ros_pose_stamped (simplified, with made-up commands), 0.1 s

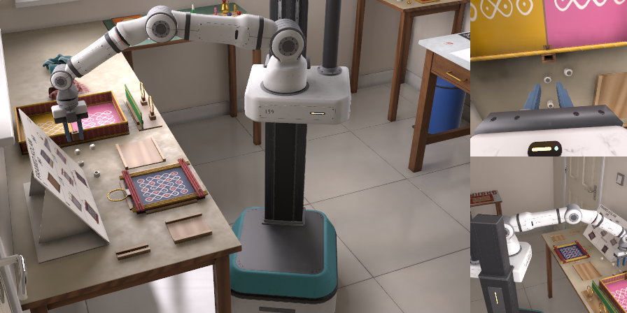R 205 -713 68, 0 1 -100, -47 88 1, 31. Base. Camera 1871 86 1037, -85 -12 -52, -13 99 -2
pose: {position: {x: 0.2048, y: -0.7126, z: 0.0684}, orientation: {x: 0.243, y: -0.970, z: -0.006, w: 0.001}}
gripper: {position: 0.0312}
base: {forward: 0.0000, left: 0.0000, turn_left: 0.000}

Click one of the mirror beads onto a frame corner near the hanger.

pose: {position: {x: 0.2048, y: -0.7127, z: 0.0642}, orientation: {x: 0.243, y: -0.970, z: -0.006, w: 0.001}}
